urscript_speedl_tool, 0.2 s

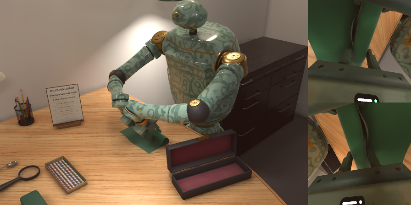R -81 805 1281, 42 85 33, -66 53 -53, 42. L -15 804 1198, 42 84 34, 66 -54 52, 40. Base. Camera 1584, -1 47 88, 100 3 0

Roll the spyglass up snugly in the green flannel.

speedl(in_tool([0.002, 0.004, -0.009, 0.04, -0.01, 0.00]), a=5) # right
rq_move(126) # right
speedl(in_tool([0.000, -0.001, 0.000, -0.04, 0.01, 0.00]), a=5) # left
rq_move(182) # left
set_base([0.000, 0.000, 0.00])
